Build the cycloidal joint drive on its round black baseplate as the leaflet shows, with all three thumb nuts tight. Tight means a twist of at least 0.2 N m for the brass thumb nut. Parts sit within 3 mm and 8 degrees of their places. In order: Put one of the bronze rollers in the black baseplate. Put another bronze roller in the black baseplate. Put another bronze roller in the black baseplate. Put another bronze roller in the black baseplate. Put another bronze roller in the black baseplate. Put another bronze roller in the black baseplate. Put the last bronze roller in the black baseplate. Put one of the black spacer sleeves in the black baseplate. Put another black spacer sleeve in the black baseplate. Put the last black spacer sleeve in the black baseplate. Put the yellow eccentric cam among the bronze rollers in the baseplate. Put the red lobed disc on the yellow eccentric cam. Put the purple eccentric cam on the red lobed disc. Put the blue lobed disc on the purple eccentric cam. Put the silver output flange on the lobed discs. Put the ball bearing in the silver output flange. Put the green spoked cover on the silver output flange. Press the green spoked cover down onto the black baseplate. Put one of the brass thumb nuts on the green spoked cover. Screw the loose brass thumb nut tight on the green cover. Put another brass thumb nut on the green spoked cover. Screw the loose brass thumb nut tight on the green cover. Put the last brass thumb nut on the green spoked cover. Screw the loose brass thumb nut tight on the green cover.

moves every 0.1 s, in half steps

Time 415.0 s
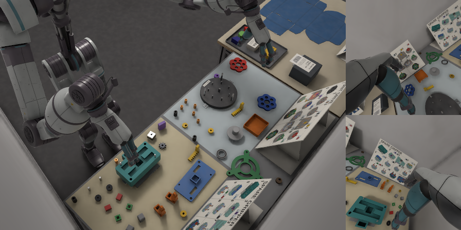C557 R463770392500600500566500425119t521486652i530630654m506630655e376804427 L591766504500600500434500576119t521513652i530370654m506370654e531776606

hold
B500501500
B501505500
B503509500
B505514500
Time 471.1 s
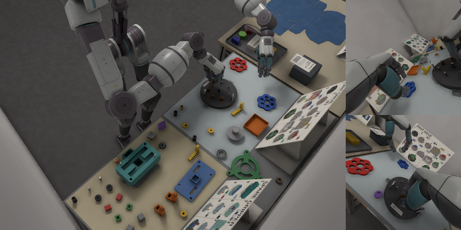C557 R559836525503600498588496452000t521544653i524573655m509556578e453798456 L617822527499588453502547588030t521467653i530417655m506417655e569778675

hold
R500506500
R500514500e498498499
R500518500
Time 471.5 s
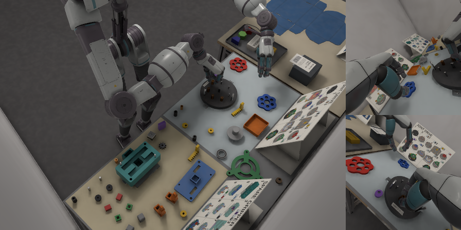C557 R559838525503600498588496452000t521544653i524573655m509556578e453798456 L617822527499588453502547588030t521467653i530417655m506417655e569778675

R500516500
R500514500
R500510500
hold
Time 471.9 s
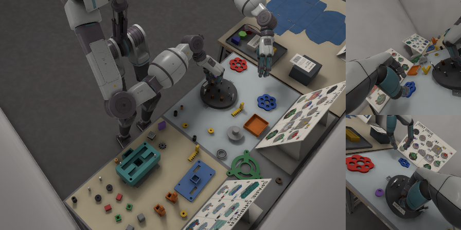C557 R559841525503600498588496452000t521544653i524573655m509556578e452799456 L617822527499588453502547588030t521467653i530417655m506417655e569778675

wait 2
Rt501504499i501496499
Rt500499500i500499500
Ri500501500
hold
Rt500499500i500501500
Ri500501500
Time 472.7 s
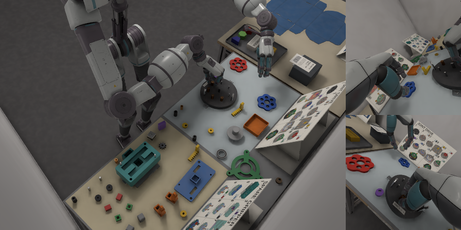C557 R559841525503600498588496452002t521542653i524574655m509556578e452799456 L617822527499588453502547588030t521467653i530417655m506417655e569778675

Rt500495500i499505500m500500501
Rt500494500i499507500m500500502
Ri499505500m500499509
Rt501497500m500499506
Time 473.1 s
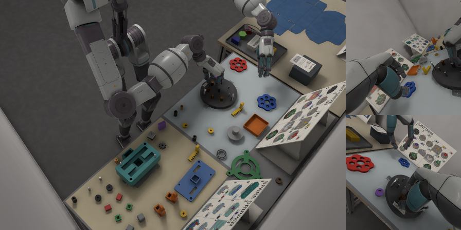C557 R559841525503600498588496452011t521537653i523581655m509555582e452799456 L617822527499588453502547588030t521467653i530417655m506417655e569778675

Rm499499509
Rm499500507
R500492500
R500478500
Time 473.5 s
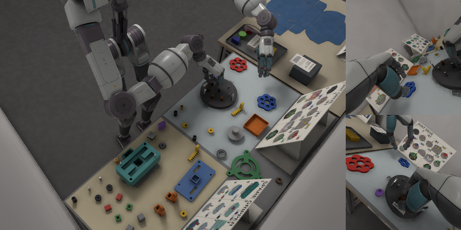C557 R559840525503600498588496452012t522536653i523581655m508554592e452799456 L617822527499588453502547588030t521467653i530417655m506417655e569778675

R500462500m500500501
R500448500500498500500e517480489
R489440488500490500500e503468471
R470442470500480500500e471458447
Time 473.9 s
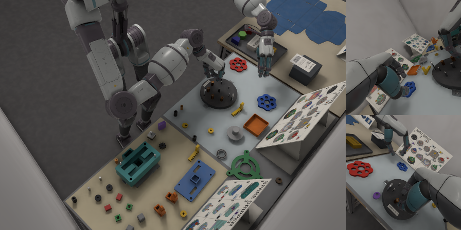C557 R558830524504600498589496454012t522535653i523581655m508554592e454795453 L617822527499588453502547588030t521467653i530417655m506417655e569778675

R450454448500472500500e431452429
R433474433502466501500e401448422
R425488427502464501500e378446424
R422498424502466501500e369442432
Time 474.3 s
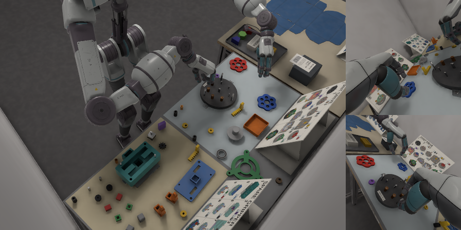C557 R544824510504600498598496479012t522535653i523581655m508554592e436784438 L617822527499588452502548588030t521467653i530417655m506417655e569778675

R425502424502466501500e366436439
R425510424502464501500e365434449
R427518428503466500500e370434462
R430528431503468500500 L500500500
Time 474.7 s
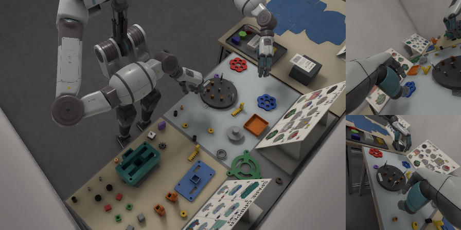C557 R531826497504600499600496500012t522535653i523581655m508554592e409771428 L617822527499588452502548588030t521467653i530417655m506417655e569778675

R442538441502470501500
R458550457502472501500
R476552472502478501500
R487548484502484501500
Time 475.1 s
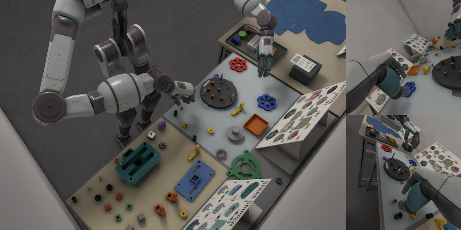C557 R521835488504600500598496520012t522535653i523581655m508554592e395764426 L617822527499588453502547588030t521467653i530417655m506417655e569778675

R495532493502490501500
R497516497
hold
hold
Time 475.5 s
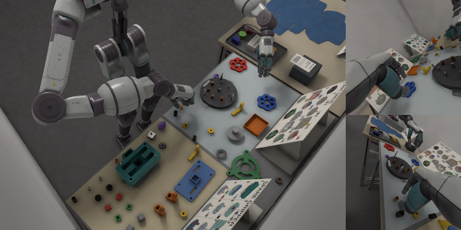C557 R521839487504600501597496524012t522535653i523581655m508554592e394764426 L617822527499588453502547588030t521467653i530417655m506417655e569778675

hold
R499504507
R497510513
R496514515
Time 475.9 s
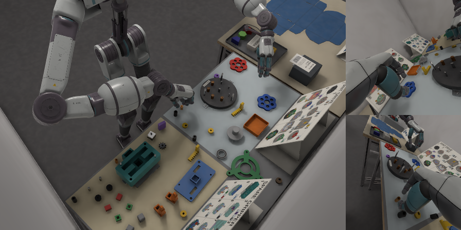C557 R520840488503600501597496524012t522535653i523581655m508554592e394765426 L617822527499588453502547588030t521467653i530417655m506417655e569778675

R497516510
R499516504
R500518503
R500516500
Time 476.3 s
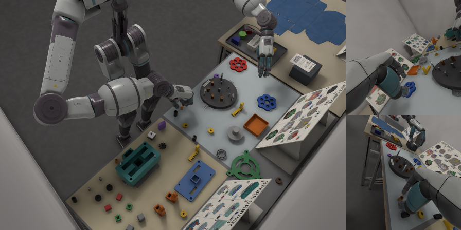C557 R520843490503600501597496524012t522535653i523581655m508554592e394768427 L617822527499588453502547588030t521467653i530417655m506417655e569778675

R500514500
R501508498
R500506500
hold
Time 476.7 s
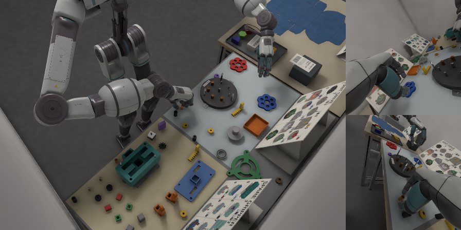C557 R520845490503600501597496524012t522535653i523581655m508554592e394769428 L617822527499588453502547588030t521467653i530417655m506417655e569778675

hold
hold
Rt500502501i501496500
Rt500505501i501495500
Rt500504500i501495500
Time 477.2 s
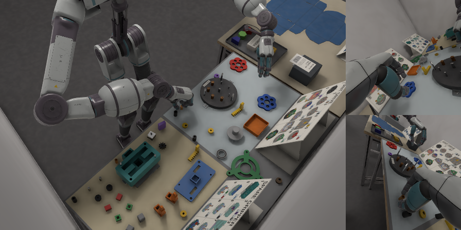C557 R520845490503600501597496524007t522538654i524577655m508554592e394769428 L617822527499588453502547588030t521467653i530417655m506417655e569778675

Rt499505500i500495500
Ri500497500
Rt500504499i500497499m500500499
Rt501508498i501493498m500500497
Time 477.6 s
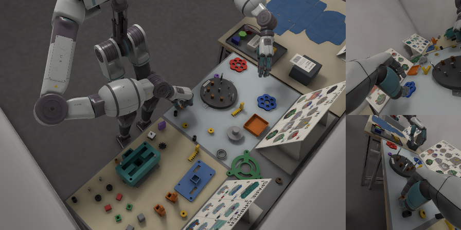C557 R520845490503600501597496524001t521542653i524574655m508554592e394769428 L617822527499588453502547588030t521467653i530417655m506417655e569778675

Rt501510497i501491497m500500496
R500492500m500500496
R500480500m500500496
R501464498t501508498m500500496e502476488
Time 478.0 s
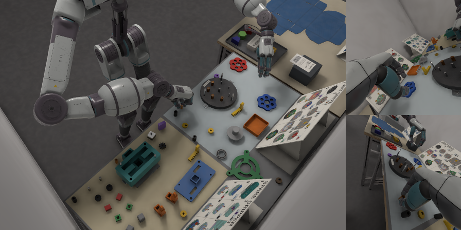C557 R520843490503600501597496524000t521544653i524573654m508554587e394768427 L617822527499588453502547588030t521467653i530417655m506417655e569778675

R503448500500498500500m500500496
R513436506m500500496
R531428510
R554432517502498501500m500500496
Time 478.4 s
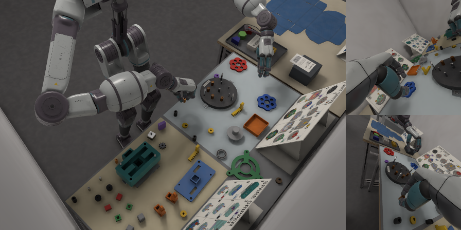C557 R524829491504600501597496525000t521543653i524572654m508554582e397762425 L617822527499588453502547588030t521467653i530417655m506417655e569778675

R579446524
R596464528500498500500e610498496
R603478529m500501498e615502503
R602488531500498500500
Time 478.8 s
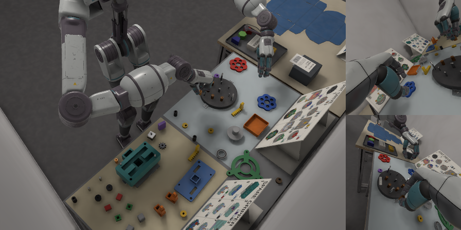C557 R544822497503600502596497526000t521543653i524572654m508555579e419761424 L617822527499588453502547588030t521467653i530417655m506417655e569778675

R604494532
R602498531498498499500
R602502531498498499500
R599508528500498497500e595504530
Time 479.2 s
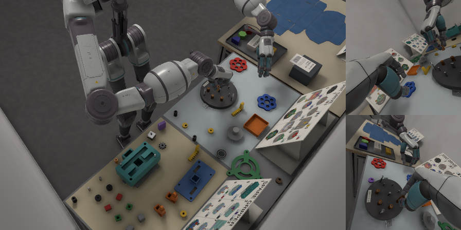C557 R565822503502600501596497528000t521543653i524572654m508556578e441764429 L617822527499588453502547588030t521467653i530417655m506417655e570778675

R592516527500498497500
R571528521
R544542513
R520546507500498497500
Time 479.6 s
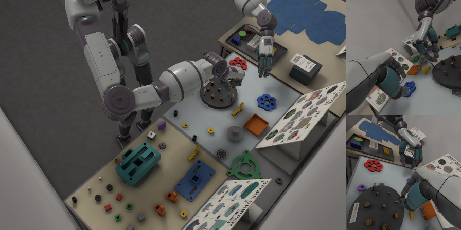C557 R579829507503600501596497529000t521543653i524572654m508556578e456766435 L617822527499588453502547588030t521467653i530417655m506417655e569778675

R506538502
R500526497
R498512499
hold
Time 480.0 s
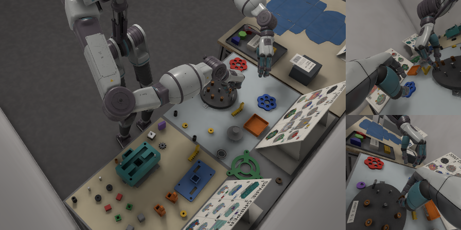C557 R579833507504600501595496530000t521543653i524572654m508556578e456769436 L617822527499588453502547588030t521467653i530417655m506417655e569778675

hold
hold
R500502497
R498506496
R498510496
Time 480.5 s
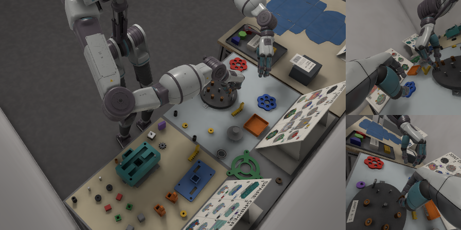C557 R579834507504600501595496530000t521543653i524572654m508556578e455770436 L617822527499588453502547588030t521467653i530417655m506417655e569778675

R500510497
R500510500
R502512501
hold
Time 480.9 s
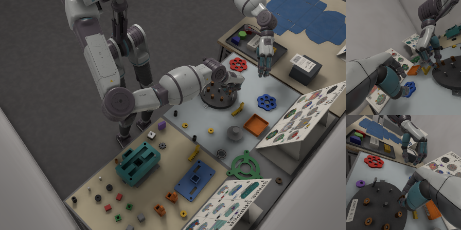C557 R579835506504600501595496530000t521543653i524572654m508556578e455771437 L617822527499588453502547588030t521467653i530417655m506417655e569778675

hold
hold
R499504502
R497500503t503508498i501493498
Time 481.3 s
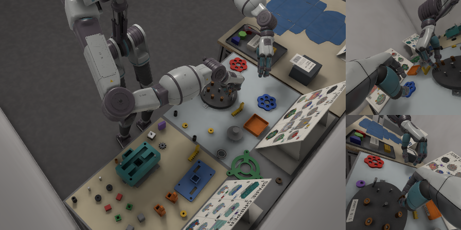C557 R579835507504600501595496530000t521543653i524572654m508556578e455771437 L617822527499588453502547588030t521467653i530417655m506417655e569778675

R500500503
R503502500
R504502498
R503500497
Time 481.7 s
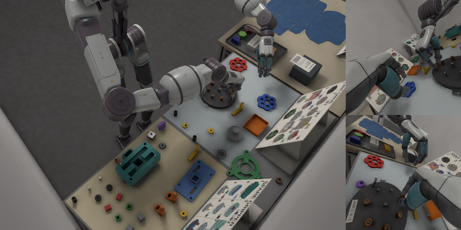C557 R579836507504600501595496530000t522543653i524572654m508556578e455771437 L617822527499588453502547588030t521467653i530417655m506417655e569778675

R498500496
hold
R497500497
R496500499
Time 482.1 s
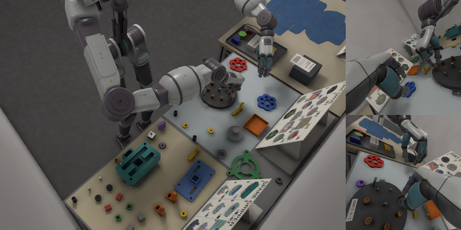C557 R579836506504600501595496530000t522543653i524573654m508556578e455771437 L617822527499588453502547588030t521467653i530417655m506417655e569778675

R496500502
R497500503
R499502504
R502502501
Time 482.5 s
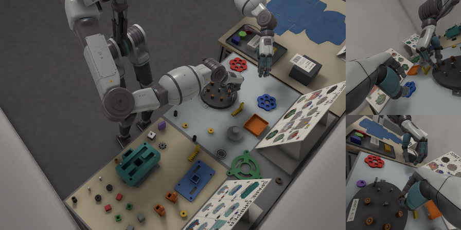C557 R579836507504600501595496530000t522543653i524573654m508556578e455771437 L617822527499588453502547588030t521467653i530417655m506417655e569778675

R503504500
R501504498
R500504500
hold
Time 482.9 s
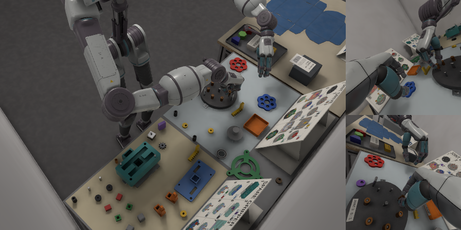C557 R579837507504600501595496530000t522543653i524573654m508556578e455771437 L617822527499588453502547588030t521467653i530417655m506417655e569778675

Rt500508498
hold
R500502500
R500506500
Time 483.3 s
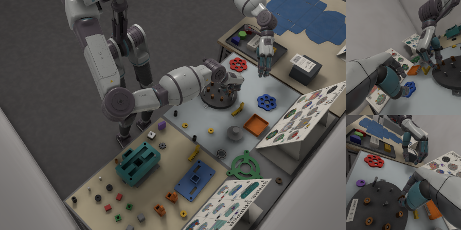C557 R579837507504600501595496530000t521543653i524573654m508556578e455771437 L617822527499588453502547588030t521467653i530417655m506417655e569778675

R500512500
R500516500e500500503
R500516500
R501512498
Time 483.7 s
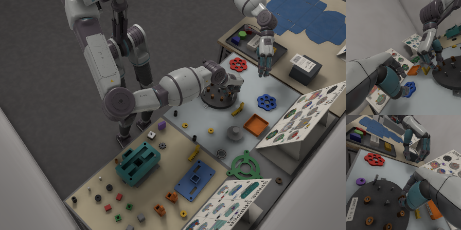C557 R579839507504600501595496530000t521543653i524573654m508556578e455772438 L617821527499588452502548588030t521467653i530417655m506417655e569778675

R498510499
R498504499
hold
hold
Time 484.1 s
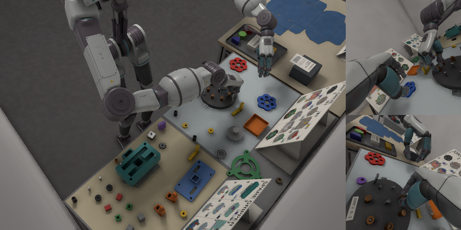C557 R579841507504600501595496530001t521543653i524574655m508556578e455773438 L617822527499588453502547588030t521467653i530417655m506417655e569778675

hold
Rt500504499i500496499
Rt500499500i500499500
Ri500501500
Rt500499500
Rt500499500i500501500
hold
Rt500495500i499505500m500500501
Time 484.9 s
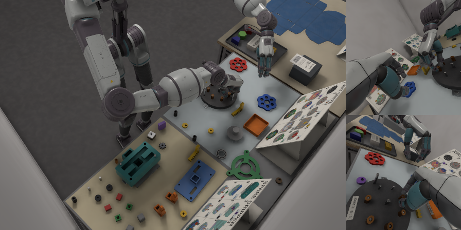C557 R579841506504600501595496530003t521541653i524575655m508556578e455773438 L617822527499588453502547588030t521467653i530417655m506417655e569778675

Rt500493500i499508500m500500502
Ri499506500m500499509
Rm500499506
Ri500499500m500499509
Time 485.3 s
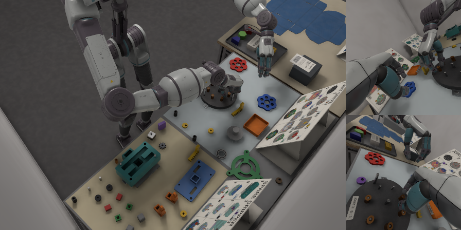C557 R579841506504600501595496530013t521535653i523582655m509554586e455773438 L617822527499588453502547588030t521467653i530417655m506417655e569778675

Ri500499500m500500507
R500490500
R500474500
R501452498500502500500m500500501
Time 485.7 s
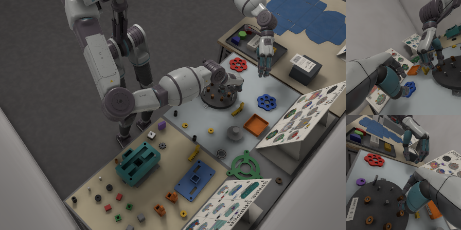C557 R579837506504600501595496530012t521535653i523581655m509554592e455772437 L617822527499588453502547588030t521467653i530417655m506417655e569778675

R498436496500504500500m500500501
R489436475502512501500
R474446441502520501500e458474470
R461466413504528501500e434480463
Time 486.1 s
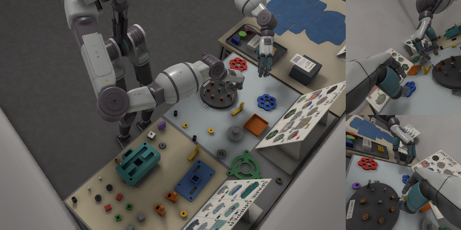C557 R576826501504600501598496522012t521535653i523581655m509554593e451766433 L617822527499588452502548588030t521467653i530417655m506417655e569778675

R454484399504530501500
R451498394504530501500
R452500392503530500500
R452498395503530500500e420492480
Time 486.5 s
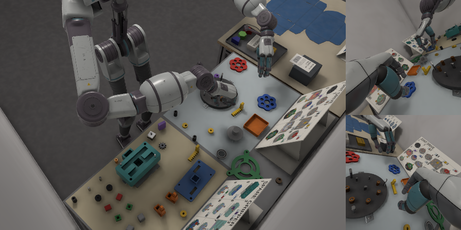C557 R565824476505600504600496497012t521535653i523581655m509554593e434766427 L617822527499588452502548588030t521467653i530417655m506417655e569778675

R452500395503532500500e425488484
R454500393503532500500
R451502394503530500500
R451502394503530500500
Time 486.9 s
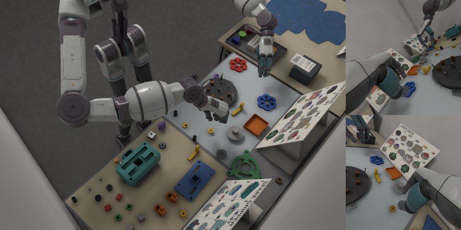C557 R556824457506600505597496477012t521535653i523581655m509554593e417764425 L617822527499588452502548588030t521467653i530417655m506417655e569778675

R454500393503530500500e438488493
R454500393503530500500e443486494
R452500395503530500500e444488498
R451500396501532498500e448490500
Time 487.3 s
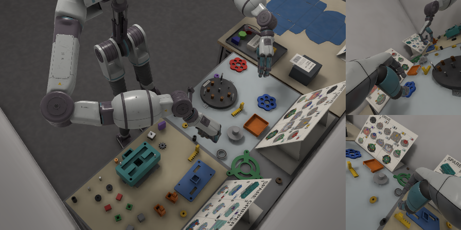C557 R546824435507599507590496456012t521535653i523581655m509554593e404762424 L617822527499588453502547588030t521467653i530417655m506417655e569778675

R452498395501532498500e450488500
R451502394501530498500e456490500
R452502395501530498500e460490501
R454500393501532498500
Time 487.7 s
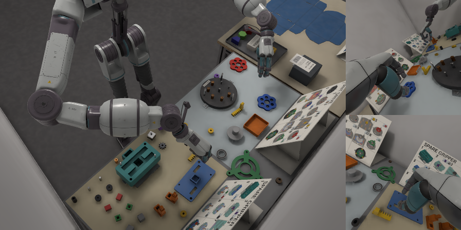C557 R535824410511599506576496435012t521535653i523581655m509554593e395759424 L617822527499588453502547588030t521467653i530417655m506417655e569778675

R452498395501530498500
R452502395501530498500
R451500394501532498500e476492501
R452500395501532498500e480490502
